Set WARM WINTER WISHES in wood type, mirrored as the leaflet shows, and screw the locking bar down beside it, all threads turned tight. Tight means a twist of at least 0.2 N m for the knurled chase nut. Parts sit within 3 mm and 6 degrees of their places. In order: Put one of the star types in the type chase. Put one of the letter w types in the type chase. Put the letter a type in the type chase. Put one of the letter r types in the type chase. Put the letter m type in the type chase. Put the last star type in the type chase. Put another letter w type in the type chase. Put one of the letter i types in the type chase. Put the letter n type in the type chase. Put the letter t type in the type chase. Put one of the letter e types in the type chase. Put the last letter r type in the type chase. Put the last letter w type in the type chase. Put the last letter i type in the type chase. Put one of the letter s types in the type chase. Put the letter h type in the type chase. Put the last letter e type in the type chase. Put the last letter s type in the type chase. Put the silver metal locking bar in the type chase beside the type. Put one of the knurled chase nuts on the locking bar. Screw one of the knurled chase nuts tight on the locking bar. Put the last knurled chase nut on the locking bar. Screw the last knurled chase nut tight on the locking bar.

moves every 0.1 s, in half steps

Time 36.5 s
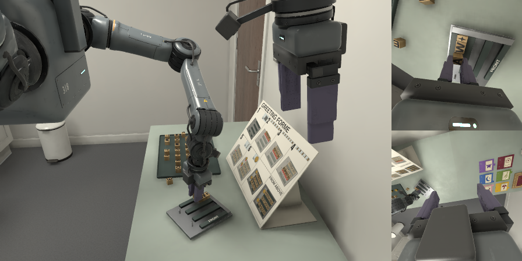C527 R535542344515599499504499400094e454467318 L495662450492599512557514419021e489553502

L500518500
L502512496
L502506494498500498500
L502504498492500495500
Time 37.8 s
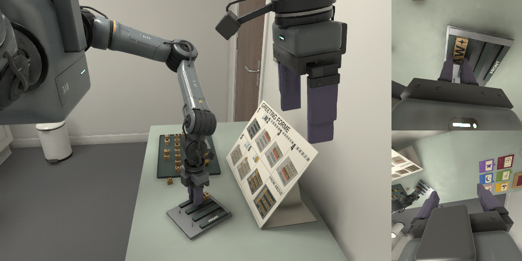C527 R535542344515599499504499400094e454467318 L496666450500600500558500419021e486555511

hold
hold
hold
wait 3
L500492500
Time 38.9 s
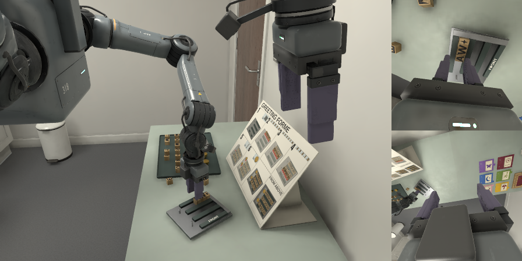C527 R535542344515599500504499400094e454467318 L495659454501600500557500418034e486551516

L488480599500510502500e474462588
L484492619500510502500
L484498623500510500500
L484500627500512500500
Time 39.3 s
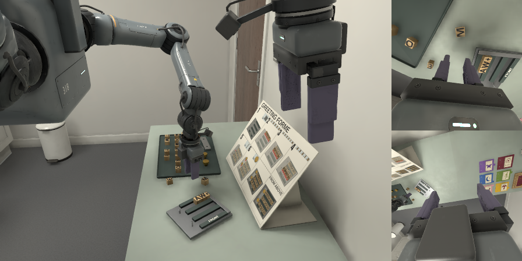C527 R535542344515599500504499400094e454468318 L492656479500600500551500414034e477544537

L484500625500514500500
L484500625500514500500
L486500625500514500500
L484500625500514500500
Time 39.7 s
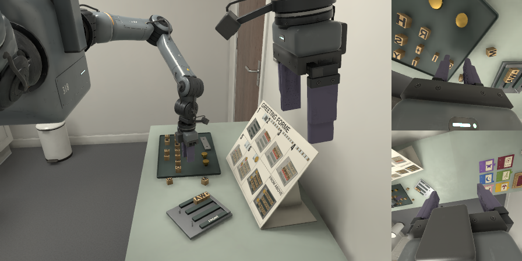C527 R535542344515599500504499400094e454468318 L489656507500600500542500409034e459539556

L484500625500514500500e413490556
L486500625500514500500e409496550
L486500625502514500500
L484500625502514500500
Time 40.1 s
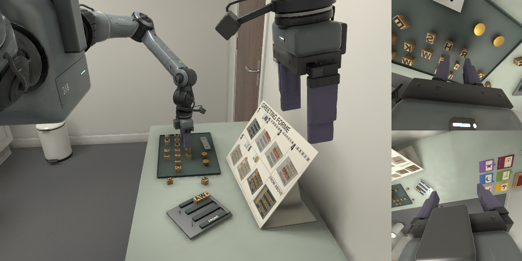C527 R535542344515599500504499400094e454468318 L485656535500600500532500405034e440537567

L486500625500514500500
L484502623500512500500
L486502619500510500500
L487506605500510500500
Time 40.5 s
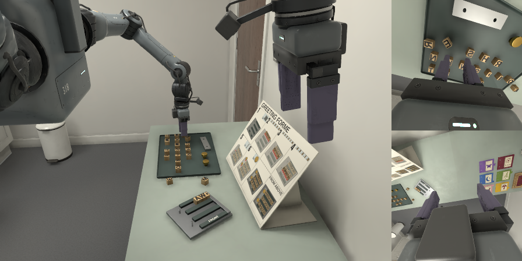C527 R535542344515599500504499400094e454468318 L482656563500600500523500403034e429535571

L490510587500508500500
L494518561
L495524540502502500500
L497522520
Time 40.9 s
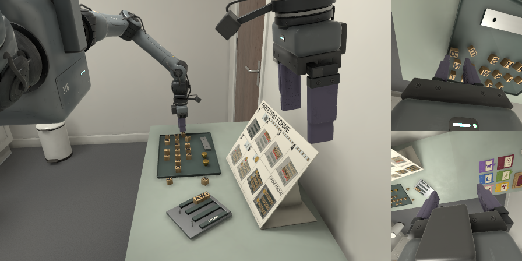C527 R535542344515599499504499400094e454468318 L480660578500600500519500402034e429536571

L499518508500502500500
L502512502
L500508500
hold
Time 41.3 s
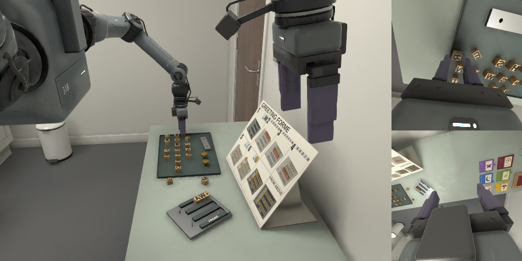C527 R535542344515599499504499400094e454468318 L480663579500600499518500402034e430538570

hold
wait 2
L502500500
hold
L502500500
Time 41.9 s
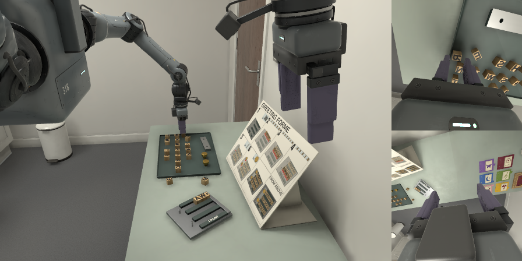C527 R535542344515599499504499400094e454468318 L480663579500600500518500402034e431538570

hold
hold
L500506500
L500512500
L500518500
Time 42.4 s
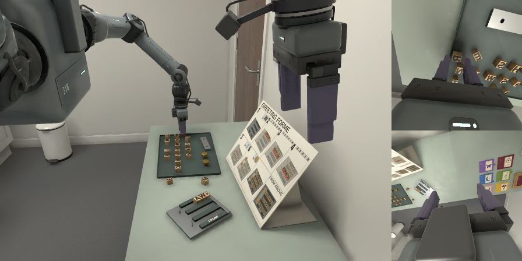C527 R535542344515599499504499400094e454468318 L480665579500600500518500402034e432538570

L500520502502500500481
L500516502
L500508500
L500502500
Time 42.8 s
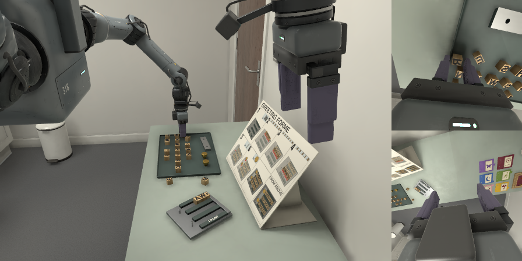C527 R535542344515599499504499400094e454468318 L480668579500600500518500402034e433540569

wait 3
L500500500500500500491
hold
hold
L500492500
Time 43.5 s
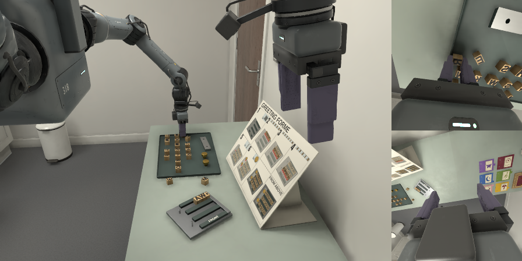C527 R535542344515599499504499400094e454468318 L480668579500600500518500402021e433540569

L500480500
L500462500
L501450490
L504452462500496500500
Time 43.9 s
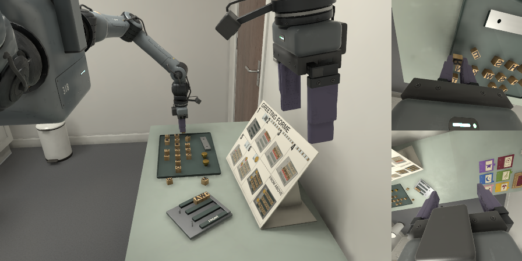C527 R535542344515599500504499400094e454468318 L480660578500600501518501402021e429536571

L508464431500494500500
L510478401502492502500
L511488383502490502500
L510496377502490502500
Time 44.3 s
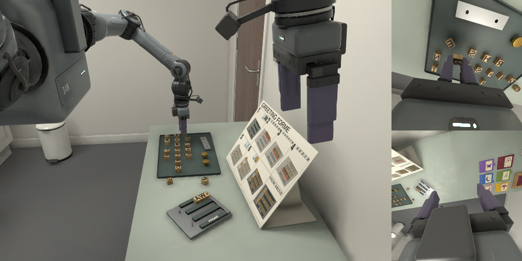C527 R535542344515599499504499400094e454468318 L482654558500600502524502403021e429535571

L512498377504488502500
L512498377504488502500e567508478
L512498377502488502500
L510498377504486502500
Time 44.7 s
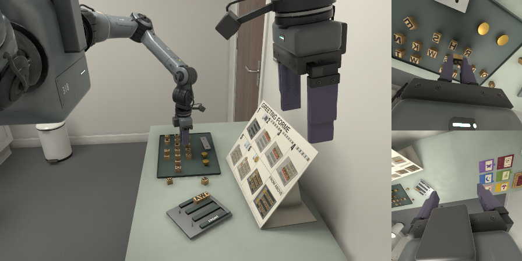C527 R535542344515599499504499400094e454468318 L485654530498600505533505406021e443538566

L508498377504486502500
L510498377502486502500
L512496379502486502500e590524428
L512496377504486502500e591520418
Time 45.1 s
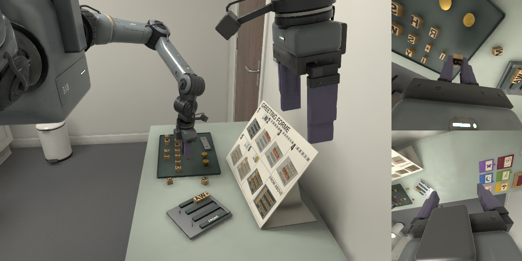C527 R535542344515599499504499400094e454468318 L487653503497600507542508410021e462544553

L510498377504486502500
L510498379504488504500
L510498377502488502500e573512391
L512498379502488502500e567500385
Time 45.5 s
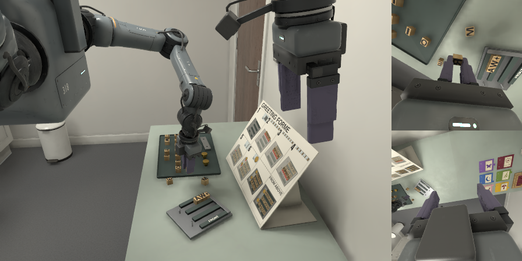C527 R535542344515599499504499400094e454468318 L489653479494599509550511414021e480548531

L511498387502490502500e557494382
L508502401502492502500e541494395
L507510419502494500500e525504414
L506518441500496500500
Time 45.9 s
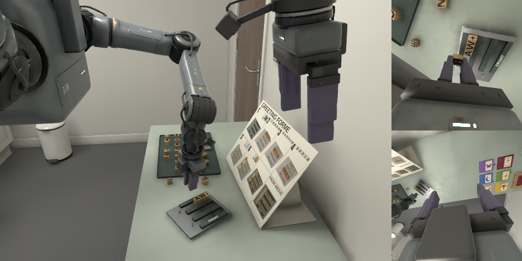C527 R535542344515599499504499400094e454467318 L491654453492599511556514418021e489548508

L504522462500496500500
L503520482
L501518492
L500512498
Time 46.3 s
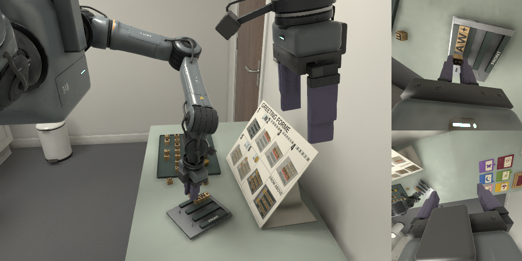C527 R535542344515599499504499400094e454467318 L492658447492599511558514419021e489552501

L500506500
hold
hold
hold
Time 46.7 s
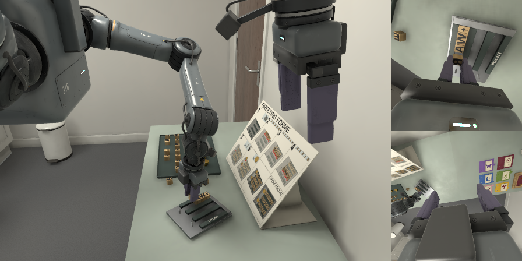C527 R535542344515599499504499400094e454467318 L492659447492599511558514419021e489552501

L500510502
L500520502
L500522500
L500518500
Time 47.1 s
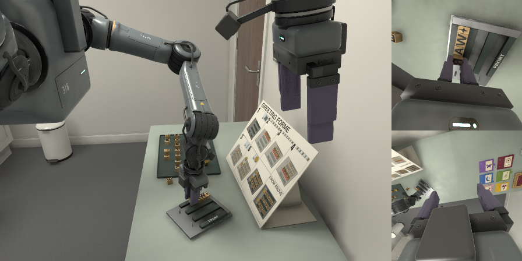C527 R535542344515599499504499400094e454467318 L492662448492599511557514419021e489554501

L502510498
L504504496
L502506498494500494500
L500508500485500491500
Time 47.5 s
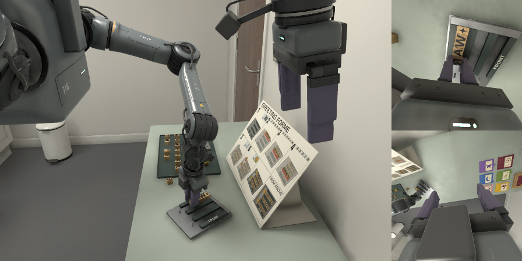C527 R535542344515599500504499400094e454467318 L492665447495600508558509419021e488555501

L500510502483500489500
L500510502487500491500
hold
L500500500498500498500
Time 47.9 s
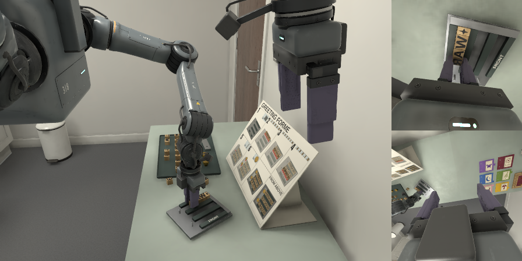C527 R535542344515599500504499400094e454467318 L492666448500600501558500419021e486556509

hold
hold
L500500500500500500510
L500500500500500500507
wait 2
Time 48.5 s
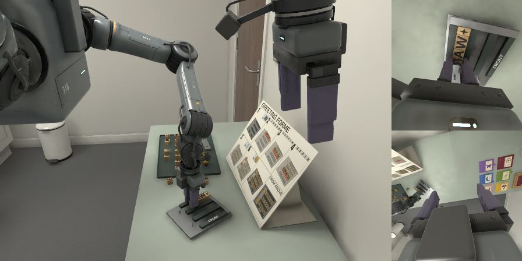C527 R535542344515599499504499400094e454467318 L492666448500600500558500419029e486556509

hold
hold
hold
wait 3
L500492500
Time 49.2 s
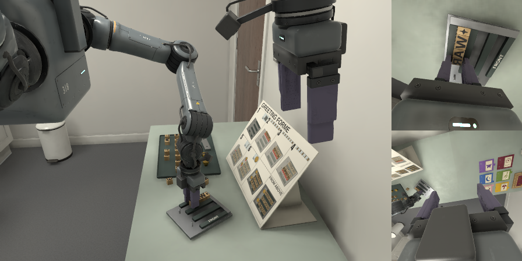C527 R535542344515599499504499400094e454467318 L492666448500600500558500419028e486556509

L500484502500500500506
L505476510500498500500
L507474522500496500500
L515480547500492500500
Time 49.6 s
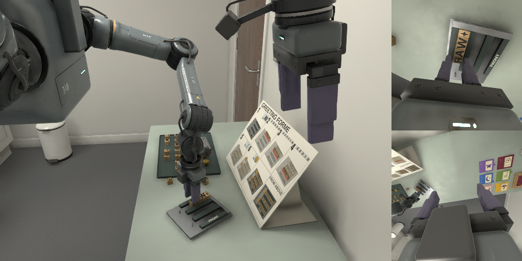C527 R535542344515599499504499400094e454467318 L493661450500600500559500419028e486553513

L525488573500486500500e488476557
L530496590500480502500
L532500594500478500500
L527502584500482500500
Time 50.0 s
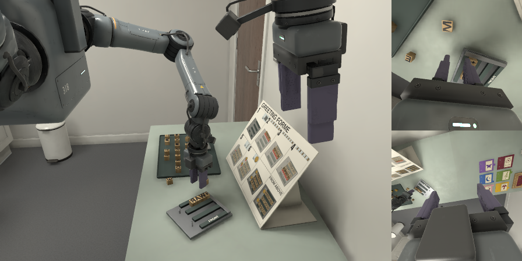C527 R535542344515599500504499400094e454468318 L499660469500600500570500428034e482549527

L522506567500486500500
L519508549500490500500
L512510537500494500500
L508512524500496500500
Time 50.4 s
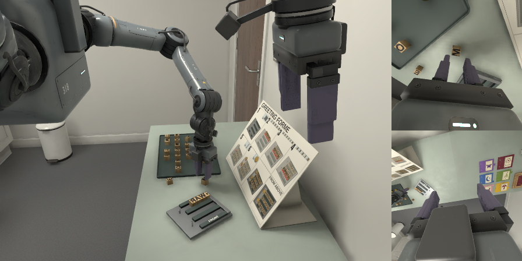C527 R535542344515599500504499400094e454468318 L503661481500600500575500434034e477548535

L503514510
L500510502
L500506500
hold
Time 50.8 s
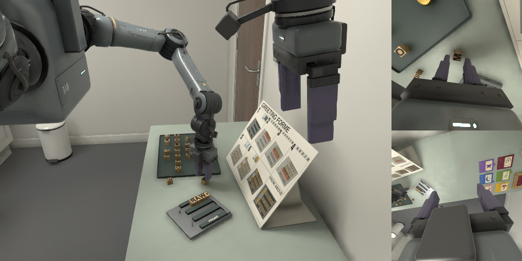C527 R535542344515599499504499400094e454468318 L504664482500600500576500435034e477549535

hold
hold
L502506500
L502514500
L500520500
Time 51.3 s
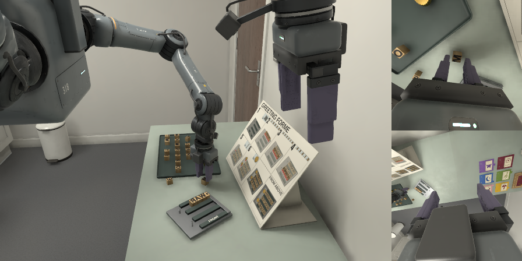C527 R535542344515599499504499400094e454468318 L504665482500600500576500435034e477550534

L498522500500500500481
L500518500
L500510500
L500504500
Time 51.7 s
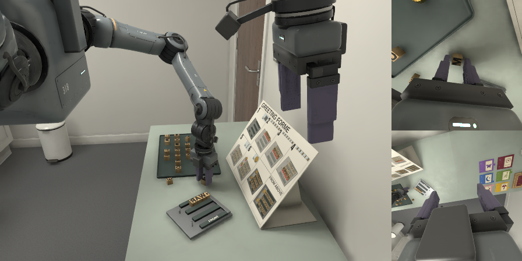C527 R535542344515599499504499400094e454468318 L504669482500600500576500435032e477552533

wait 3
L500500500500500500491
hold
hold
L500494500
L500484500e504486502
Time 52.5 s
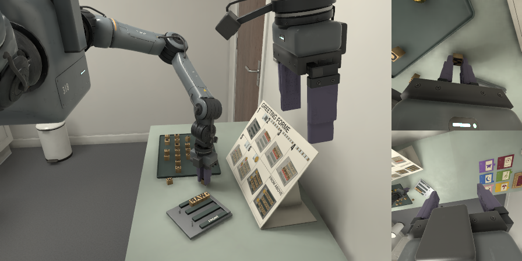C527 R535542344515599499504499400094e454468318 L504669482500600500576500435021e477552533

L500466500
L498454496
L491456479502504502500
L481464453504508504500
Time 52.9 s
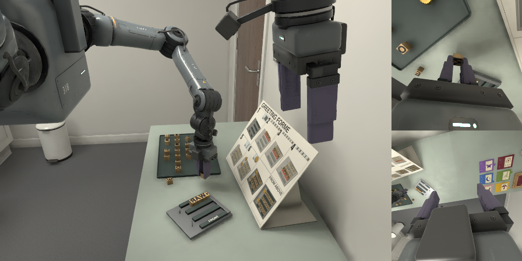C527 R535542344515599500504499400094e454468318 L503660480500600500575501434021e478547534

L469476424506514506500
L460484408507518508500
L458492405509520509500e540508407
L462496412508518507500e534508404
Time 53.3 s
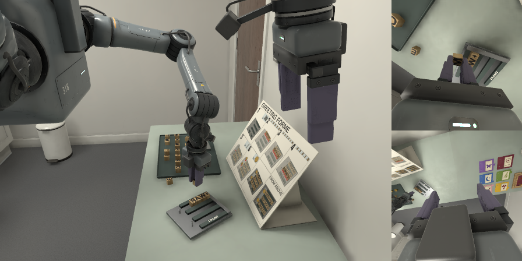C527 R535542344515599499504499400094e454468318 L495656461495600506566508425021e486548518

L469498424506514506500e523510416
L474502440504510504500
L479508455504508502500
L486510467502506502500
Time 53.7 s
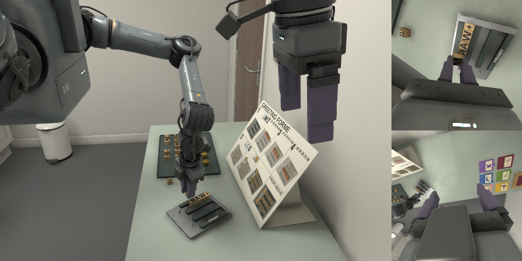C527 R535542344515599499504499400094e454468318 L489656447493599511559513420021e489551503

L493512480
L498512494
L498508498
L500506500
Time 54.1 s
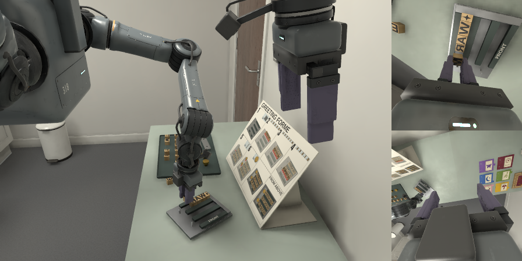C527 R535542344515599499504499400094e454468318 L488659445492599511558514419021e489553499

hold
hold
hold
L500510500
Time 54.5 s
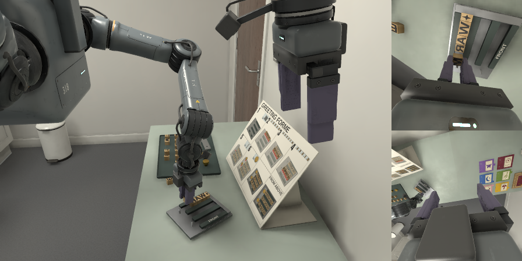C527 R535542344515599499504499400094e454468318 L488659445492599511558514419021e489553499

L500518500
L500520500
L502518500
L502512498
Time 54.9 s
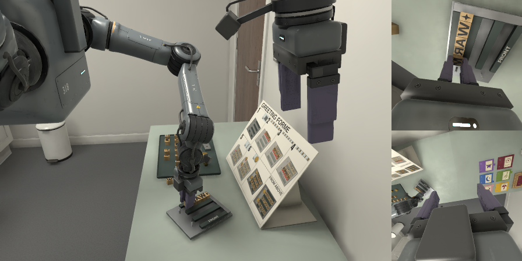C527 R535542344515599499504499400094e454468318 L488664445492599511558514420021e488555498

L502506496
L502504498494500494500
L500508500485500491500
L500510502483500489500
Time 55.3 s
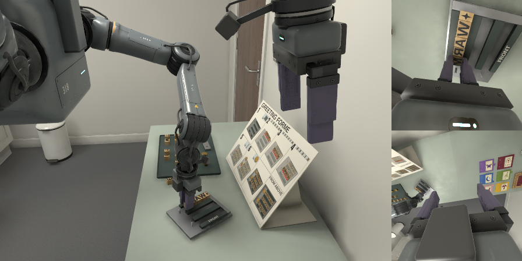C527 R535542344515599500504499400094e454468318 L488665445497600504558505419021e488556502

L502508502487500491500
L502504502
L500502502498500498500
hold
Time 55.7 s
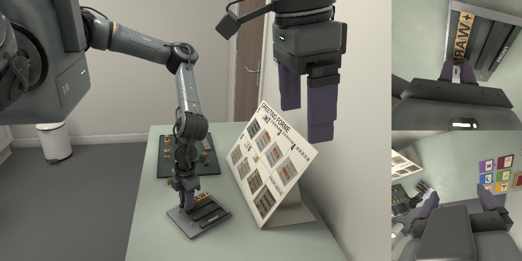C527 R535542344515599500504499400094e454468318 L488666445500600500558500419021e486557507

L500500500
L500500500500500500510
L500500500500500500507
hold
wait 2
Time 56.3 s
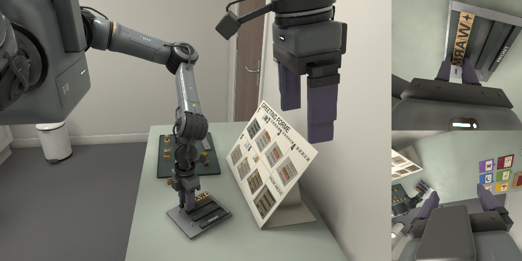C527 R535542344515599499504499400094e454468318 L488666445500600500558500419028e486557507

hold
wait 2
L500492500
L500482502500502500506
L499468510500508500500
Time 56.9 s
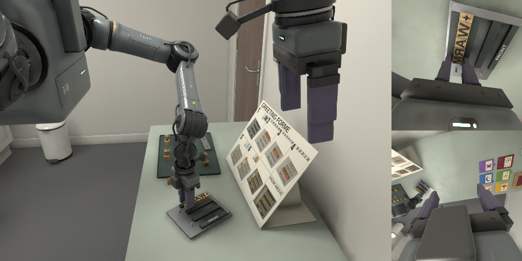C527 R535542344515599499504499400094e454468318 L488663445500600500557500418028e487556508

L497460522500518500500
L493466553500534500500e499458548
L489478581500548502500e490454567
L485488603500566502500e479456582
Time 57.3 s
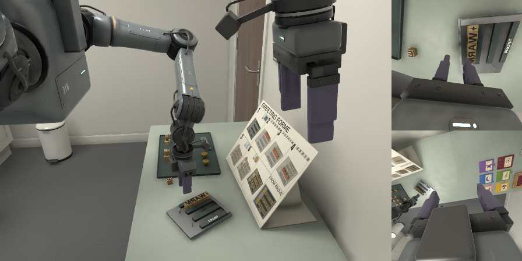C527 R535542344515599500504499400094e454467318 L486656459500600500529500404034e486547518

L483496613500580500500e470456588
L482500619500588500500
L483500617500592500500
L483500615500596500500
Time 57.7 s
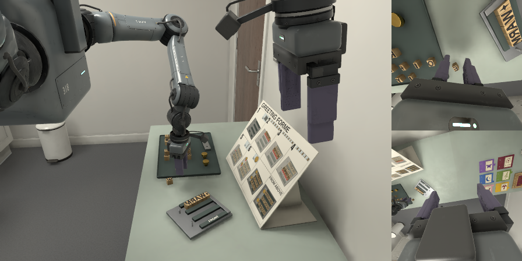C527 R535542344515599500504499400094e454468318 L482656485500600500462500407034e477537538

L483500615500596500500
L485500611500590500500e425478581
L485500605500584500500e405504582
L486502597500574500500e399516575
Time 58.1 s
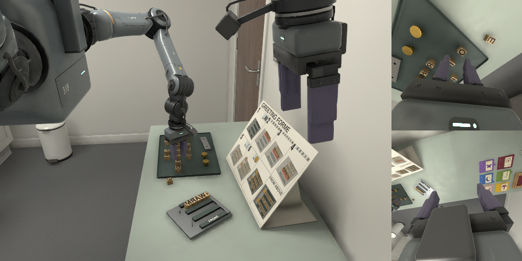C527 R535542344515599500504499400094e454468318 L479656510500600499413500451034e460533556

L488504591500564500500e406516558
L489508577502552500500e422516541
L492512563502540500500e440516528
L493518547500528500500e459518515
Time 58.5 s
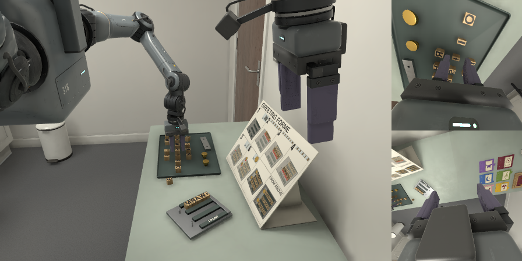C527 R535542344515599500504499400094e454468318 L477658526500600500401500485034e442537566

L496522532500520500500e474518508
L499520516500512500500e492514501
L500516504500506500500e504506498
L500512500
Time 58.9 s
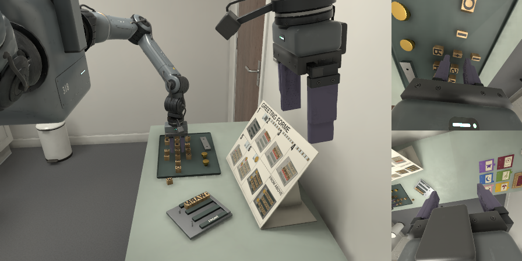C527 R535542344515599499504499400094e454468318 L476662529500600500400500493034e440540567

L500508500
hold
hold
L500506498
L500512500
